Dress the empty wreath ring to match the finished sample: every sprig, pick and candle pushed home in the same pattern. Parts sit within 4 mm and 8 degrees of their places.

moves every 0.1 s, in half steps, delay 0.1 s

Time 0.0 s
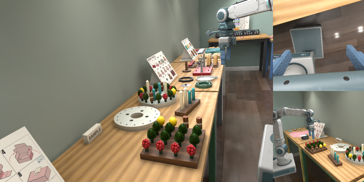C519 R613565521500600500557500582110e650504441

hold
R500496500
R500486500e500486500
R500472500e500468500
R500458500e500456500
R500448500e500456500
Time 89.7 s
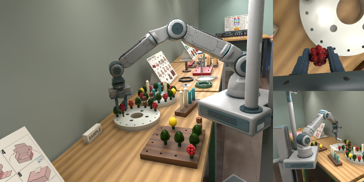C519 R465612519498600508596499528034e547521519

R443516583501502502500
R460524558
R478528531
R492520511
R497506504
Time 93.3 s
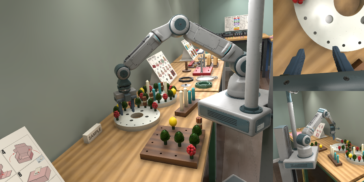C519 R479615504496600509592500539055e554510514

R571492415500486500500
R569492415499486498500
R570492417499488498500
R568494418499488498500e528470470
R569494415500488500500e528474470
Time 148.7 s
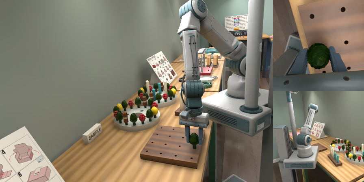C519 R546629441495600493415500552040e565499494

hold
hold
hold
hold
R500482500
R500460500
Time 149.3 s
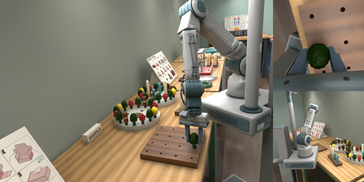C519 R546629442495600492415500553039e565499495

R498440510500498500500
R492430524500496500500
R481438555500494500500
R472454582500492500500
R466470600500490500500
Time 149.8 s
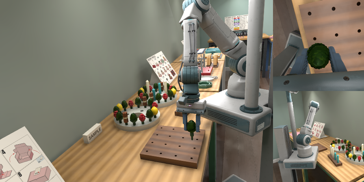C519 R544614449495600492413499550039e574490510

R466478605500488500500
R466482605500486500500
R466482605500486500500
R466482605500486500500
R464482606500484500500e523510580
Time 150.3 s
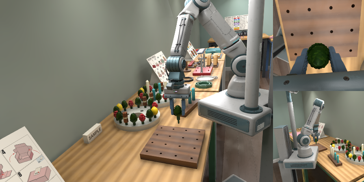C519 R535608477496600492408500539039e581489530

R464482606500484500500
R464482606500484500500
R466484605500486500500
R466484605500486500500
R464484606501486502500
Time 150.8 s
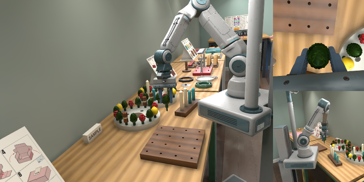C519 R526603505498600491403500526039e587493549

R464488606501486502500
R466502605502488499500
R468520600502490499500
R474548576501492502500
R484568548501492502500e475548540
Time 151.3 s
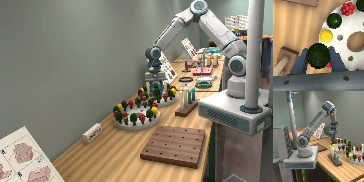C519 R517604532499600491401500515039e588501563

R493566522
R498550505
R501526497
R502508499
hold
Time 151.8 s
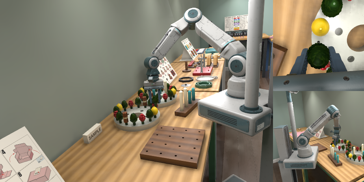C519 R516617537499600491401500512039e584508566

R500500500
R500502500
R500512500
R503522501
R503528501
